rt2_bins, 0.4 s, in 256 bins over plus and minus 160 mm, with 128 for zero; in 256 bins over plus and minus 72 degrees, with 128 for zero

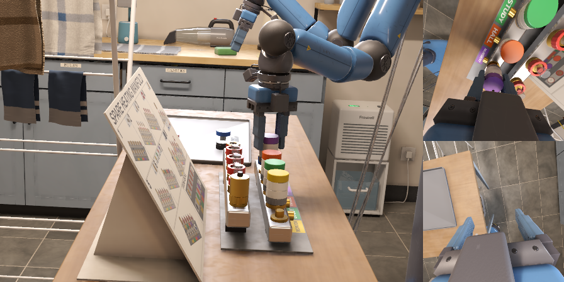R 518 -323 1073, 34 0 -94, 0 -100 0, 94. L 459 529 973, 0 0 -100, 94 35 0, 39. Base. Camera 581 1864 1338, 0 -96 -27, -100 -1 5

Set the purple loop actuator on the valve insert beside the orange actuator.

0 128 128 128 128 128 128 0 128 128 120 128 128 128 175 128 128 128
